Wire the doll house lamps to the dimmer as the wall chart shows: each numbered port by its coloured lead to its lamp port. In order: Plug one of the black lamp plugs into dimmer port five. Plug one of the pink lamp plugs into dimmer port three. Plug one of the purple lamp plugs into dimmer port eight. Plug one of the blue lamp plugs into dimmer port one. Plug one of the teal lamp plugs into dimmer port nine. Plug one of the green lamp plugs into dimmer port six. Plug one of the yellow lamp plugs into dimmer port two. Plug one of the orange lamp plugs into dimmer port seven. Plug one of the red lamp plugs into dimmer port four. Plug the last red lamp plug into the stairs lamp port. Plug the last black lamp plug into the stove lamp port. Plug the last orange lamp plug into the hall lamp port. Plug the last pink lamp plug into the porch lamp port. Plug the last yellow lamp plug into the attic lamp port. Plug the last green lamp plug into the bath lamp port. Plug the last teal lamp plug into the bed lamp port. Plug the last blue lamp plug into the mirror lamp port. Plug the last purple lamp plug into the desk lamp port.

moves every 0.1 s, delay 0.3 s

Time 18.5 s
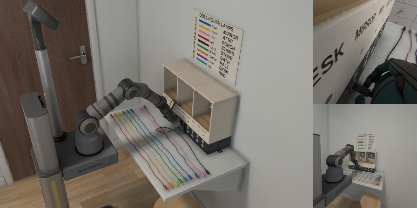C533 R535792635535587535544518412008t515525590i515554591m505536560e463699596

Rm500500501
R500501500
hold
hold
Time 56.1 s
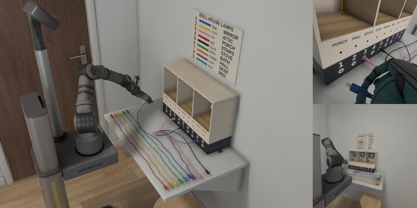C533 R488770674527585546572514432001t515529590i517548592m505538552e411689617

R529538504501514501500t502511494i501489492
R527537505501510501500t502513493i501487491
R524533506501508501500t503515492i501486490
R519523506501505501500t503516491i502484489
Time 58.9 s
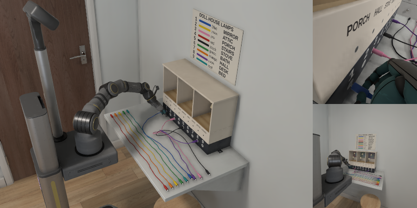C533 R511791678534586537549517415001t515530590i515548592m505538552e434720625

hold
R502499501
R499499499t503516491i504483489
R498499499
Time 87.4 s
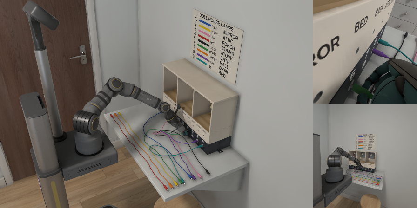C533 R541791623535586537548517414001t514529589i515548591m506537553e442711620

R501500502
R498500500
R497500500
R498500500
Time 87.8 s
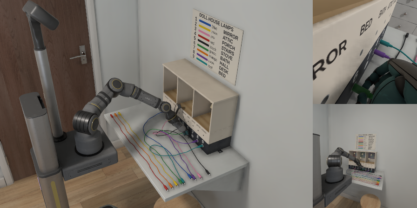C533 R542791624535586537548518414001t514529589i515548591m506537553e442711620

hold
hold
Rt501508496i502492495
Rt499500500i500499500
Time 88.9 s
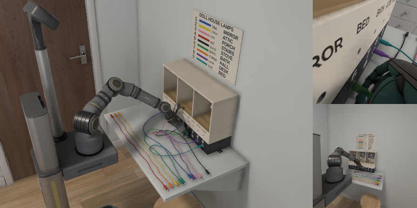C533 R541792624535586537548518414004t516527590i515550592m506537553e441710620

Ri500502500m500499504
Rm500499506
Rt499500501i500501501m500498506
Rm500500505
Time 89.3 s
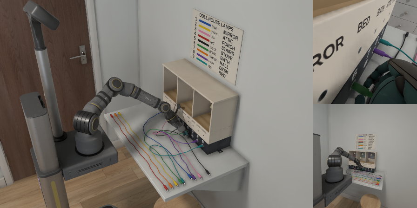C533 R541792624535586537548518414008t516525590i515553591m506537553e441710620

Rm500500504
hold
hold
R493488498500499500500
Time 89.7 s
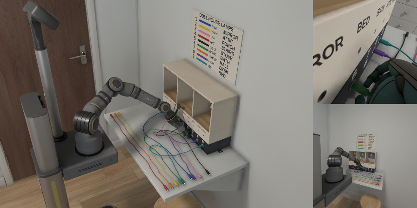C533 R541792624535586537548518414008t515525591i515554592m506536561e441710620

R485476498500496500500
R471472501500490500500
R459476506501483500500
R451482511501479500500
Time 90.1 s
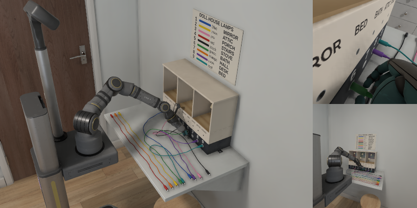C533 R539788624534586538549518415008t515525591i515554592m506536562e439707620

R449486515501477500500
R449491519501476500500
R450495523501476501500
R451498526501476501500
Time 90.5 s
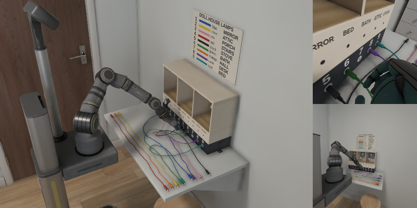C533 R523781627525585546567518428008t515525591i515554592m506536562e430690615

R452500529502477501500
R452502530502477500500
R452502530502477500500
R452502530501476500500
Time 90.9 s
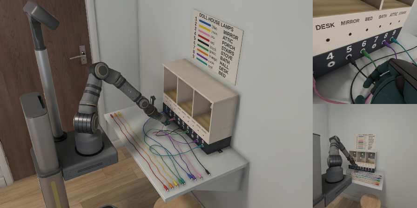C533 R505780636511585552585519451008t515525591i515554592m506536562e425679607

R452502531501476501500
R452502531502476501500
R452501531502477501500e499495492
R452501531502477500500
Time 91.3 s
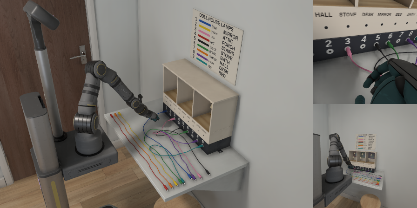C533 R487781648496584554595519477008t515525591i515554592m506536562e424675601

R451502531502476500500
R451505530502476500500
R451507529502476501500
R451511528501477501500
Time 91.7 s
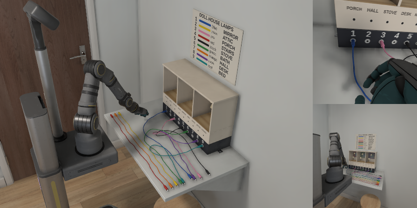C533 R470781659481583552598519505008t515525591i515554592m506536562e423673600

R453515526501479500500
R458517522501482500500
R465516516501485500500
R478511509501490501500
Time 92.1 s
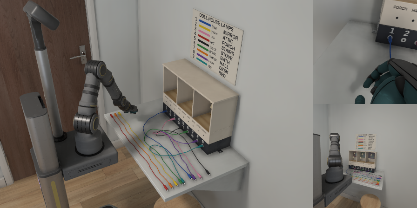C533 R452785669467582546593519533008t515525591i515554592m506536562e424675602

R490505504
hold
hold
hold
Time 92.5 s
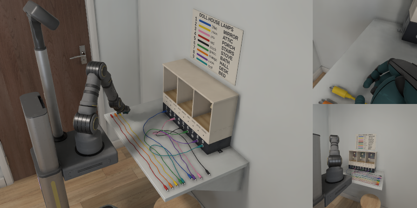C533 R442789673461582542587519545008t515525591i515554592m506536562e424678606

R496503509
R491508517
R490513520
R492515517
R499514512501500499500
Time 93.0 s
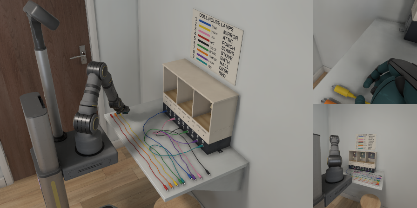C533 R442790675460582542587519545008t515525591i515554592m506536562e424680608

R505511508502500497500e493513512
R508507505504500493500e486511511
R508504503506500490500e479511511
R507503503506500488500e478511511
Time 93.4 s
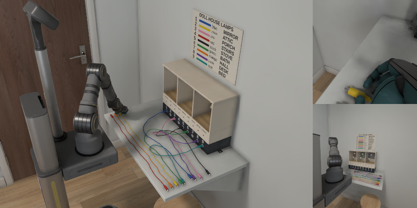C533 R440796681461582542587518546008t515525591i515554592m506536562e422685613

R506504502506500489500e480511510
R504502501504500492500
R502501500
hold
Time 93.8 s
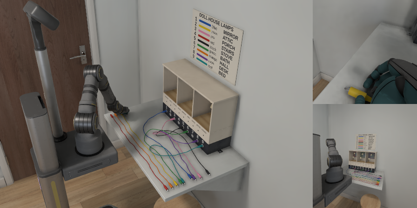C533 R442797683470583547588506547008t515525591i515554592m506536562e415689617

hold
hold
hold
Rt500499500
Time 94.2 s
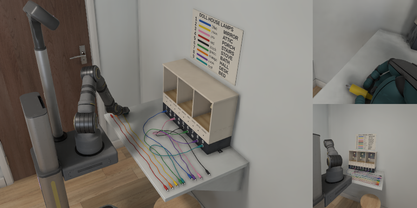C533 R443798683474584549588500547008t515524591i515554592m506536562e413690617

R500501500
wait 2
Rt500502500i500497500
Rt500504500i500495500
hold
Rt500504500i501495500
Ri501495500
Rt500500499i501497499
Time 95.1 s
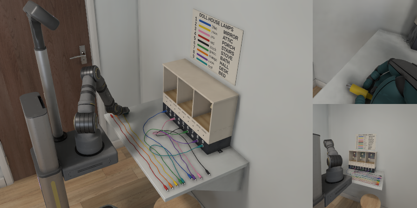C533 R443798683475583549589500547005t515526590i515551592m506536562e413690618

Rt500507496i501492495m500501498
Rt501514492i502487491m500500497
R501498499t502515491i503486490
R503486499500503501500t501513494i502489494m500500497
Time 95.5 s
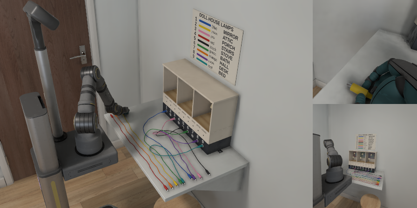C533 R443798683475583549589500547002t515527590i516548592m506536562e413690618

R505471499500506500500t501508498i501492497
R509458498500512500500t501506498i501493497m500500497
R512452498499518500500
R515450497499522501500t501509496i501491495m500500497
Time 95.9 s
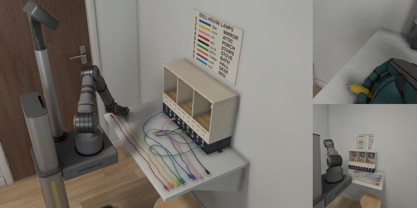C533 R443794683476583549590500544001t515529589i516548591m506537558e412687615

R515452497499524502500t501510495i501490494
R517457495499524502500t502512494i502488492m500500498
R519462495500524501500t502514493i501487491m500501498e427532494
R523469493501523501500t503515491i503486490e439542501
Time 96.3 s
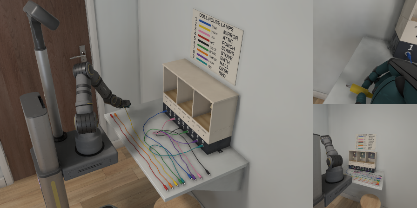C533 R448780682486584552597501525001t515529590i517547592m506536555e400680608

R528477490501524500500t503516491i504485490e456544506
R532487486500524500500i503485490e472542511
R534496483500524500500e485539515
R536501480499524501500t502512494i503489493e494536517
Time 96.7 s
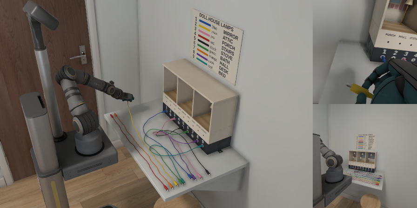C533 R456768680499584554600504496001t515529590i516547591m506537553e379692607

R538504479500524501500t501507497i501493496m500501499
R539504479500524501500i501493497
R538504479500523501500
R538505480499523501500t501507497
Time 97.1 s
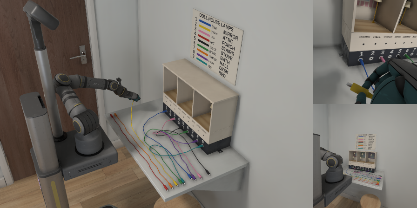C533 R468766674514585552595505468001t515529590i515547591m506538553e376704613

R538505481499523501500
R540509482499524501500
R542514485500523501500
R542523490500521501500i502492495m500499501
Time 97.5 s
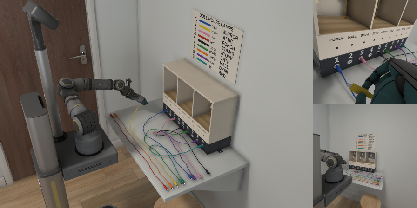C533 R481768666526585546582506442002t515529590i515548592m506539552e381713619

R540529496500518501500t501509496i502490494
R537535502500515501500t502511495i503489493
R534537506501512501500t502513494i502487492
R531536507501509501500t502514493i503486491
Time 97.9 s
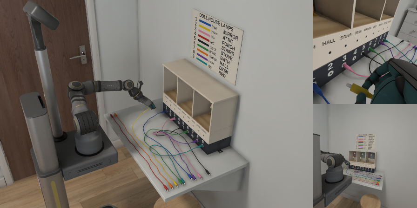C533 R496774662537586536563506422002t515529590i516547592m506538552e395722626

R527532507501507500500t502516491i503485489
R521522506500505500500
R515512505
R509504503
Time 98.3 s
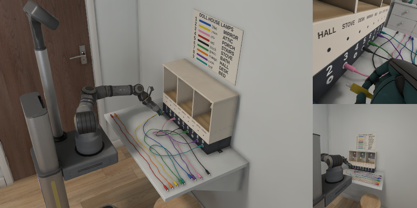C533 R509788664541586530550507413001t515529590i516547591m506538553e410731629

R504501501t502512494i502488492
Rt502507497i501492496m500501499
Ri501493496
hold
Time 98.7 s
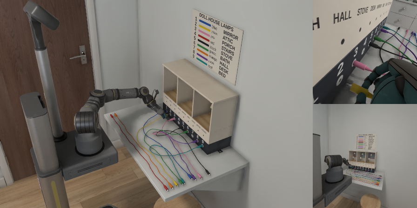C533 R513791665542586529547506412001t515529590i516547591m506538553e416734629

Rt501507497
hold
R500499500
hold
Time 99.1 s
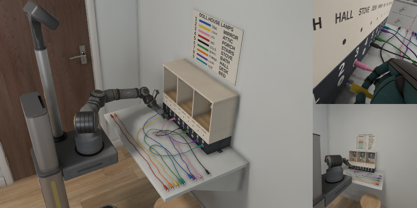C533 R513791665542586529548507412002t516528590i516547592m506539552e416734629

hold
R501499499
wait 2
R503500501500502502500
R506500501499504504500
R508500502
R508500502499502502500
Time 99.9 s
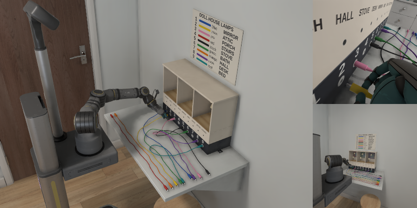C533 R513791665542586529548507412002t516528590i516547592m506539552e417734629

R506500502
R506500502
hold
R503499501i501492495m500499501
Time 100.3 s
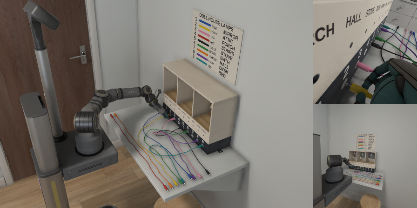C533 R515791666540588527544507411002t516528590i516547592m506539552e423734628

Rt502509496i502490494
Rt502511495i502489493
Rt502513494i503488492
R502500500t502515492i503486490
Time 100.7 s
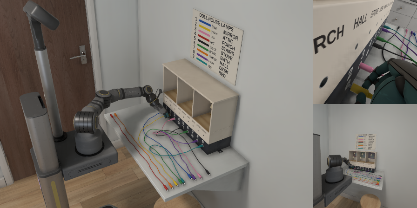C533 R516791667540588526544507410002t515528590i515547591m506538552e424734628

R504500501t503516492i504485490
R506501502
R508500503
R509500503
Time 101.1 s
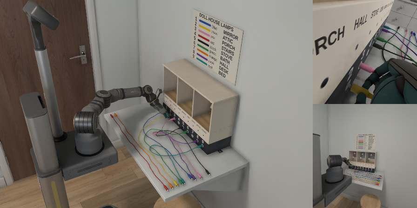C533 R516791667540588526544507410001t515529590i515547591m506538553e424734628

R509499504
R509500504
hold
R504499503
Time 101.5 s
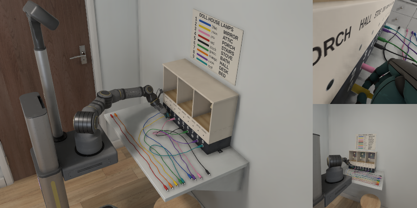C533 R517791667540588526544507410001t514529590i515547591m506538553e427735627

R501499501
R498499499
R497499498
hold
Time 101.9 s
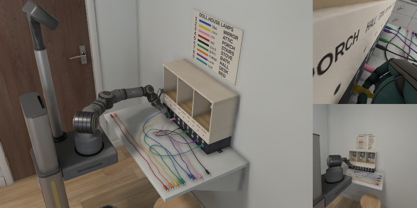C533 R518791668540588526544507410001t514529589i515548591m506538553e428735627

hold
Rt503511494i503488492
Rt502507497i502492495m500501499
Rt501505498i501494497
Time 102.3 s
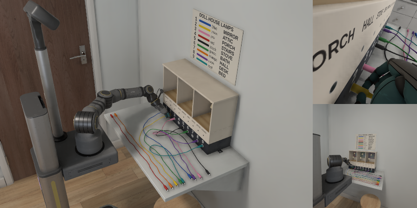C533 R517791667540588527544507411001t515529590i515547591m506538553e426735627

Rt500502499i500498499m499500500
Rt499500500i499500500m500499501
Rt500499500i500501500
Rt500498500i500501500
Rt500497500i500502499
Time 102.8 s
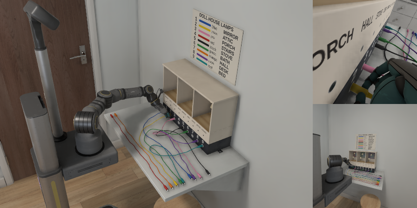C533 R517791667540588527544507411003t515528590i515549592m505538553e426734627

Rt500495501i500504499
Rt500497500
Rt500499500i499503500m500500501
Rm500499505
Rt499501500m500500505
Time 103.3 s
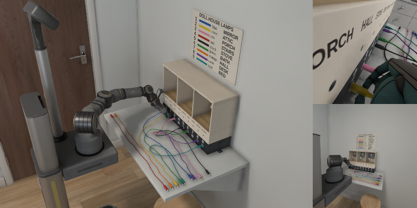C533 R517791667540588527544507411009t515524591i515553591m506537553e426735627

Ri500501500m500500505
Rm500500505
hold
Rm500500503
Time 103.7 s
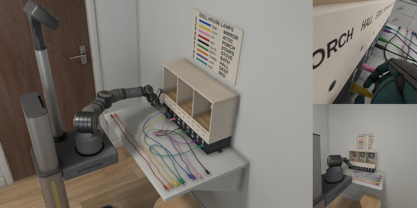C533 R517791667540588526544507411008t515524590i515554591m506537558e426735627

hold
R500498499
R494488497500498500500e485495503
R486477495501495500500e468486505
R474472493501489501500e450480505
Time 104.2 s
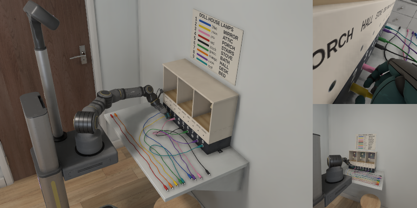C533 R517791667540588527544507411009t514525590i515555591m506537562e426734627

R465476493502482502500
R460483494502478502500
R459487495502477501500
R459492496501477501500
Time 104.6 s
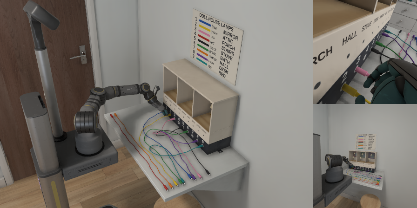C533 R507782666534588534558510419009t514525590i515555591m506537562e411728629

R459495497501477501500
R458498498501477502500
R458500499501477502500
R458501500502477502500
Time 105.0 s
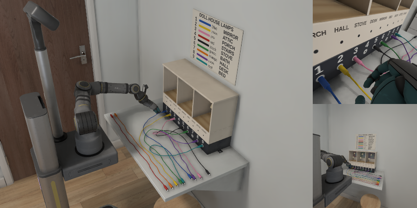C533 R494780665523587543576511436009t514525590i515555591m506537562e394716626

R458502501502476502500
R458503501502476502500
R458503502502476502500
R459504501501477502500
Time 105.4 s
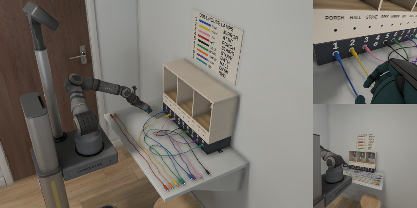C533 R479780666508586550591514460009t514525590i515555591m506537562e389701618

R459503501501477502500e552448471
R459502502502476502500e558457471
R459499504503476501500e553468473
R459499506503476501500e542481479
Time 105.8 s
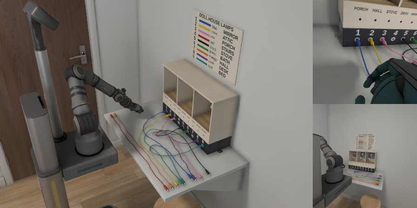C533 R463782666492586551598517487009t514525590i515555591m506537562e399682609

R460502506503476502500e534490486
R464509505502476502500
R469515504502476503500
R475518504502478503500
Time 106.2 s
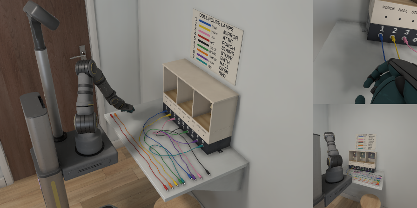C533 R448782668477584549597517516009t514525590i515555591m506537562e415674601

R481519504502481503500
R489514502501488502500
hold
hold
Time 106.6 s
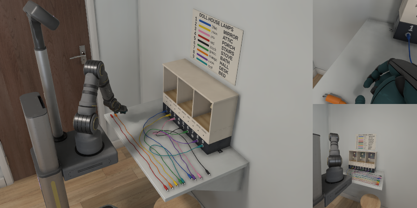C533 R437788670462582542588518544009t514525590i515555591m506537562e424676602

hold
hold
hold
hold
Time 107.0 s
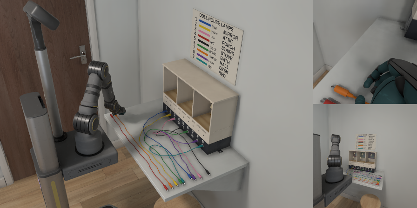C533 R436790670460582541587519546009t514525590i515555591m506537562e427677603

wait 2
R496504508
R491509517
R489514520500499500500
R491516517
R498514512501500499500
R505511508502500498500
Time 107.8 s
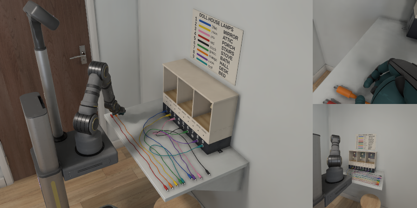C533 R434792675460582541586519547009t514525590i515555591m506537562e425680607

R508506505504500494500
R509504503506500490500
R507503503507500488500
R506504502506500489500
